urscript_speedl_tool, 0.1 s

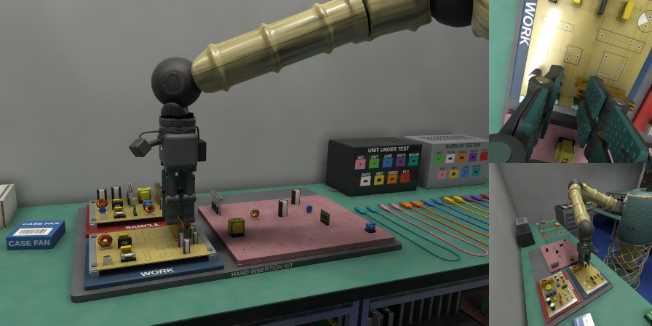R -116 258 697, 0 100 0, -35 0 94, 27. Camera 359, 1 23 97, 100 -3 0

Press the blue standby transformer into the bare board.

speedl(in_tool([-0.290, -0.027, 0.000, 0.00, 0.00, 0.00]), a=5)
rq_move(169)
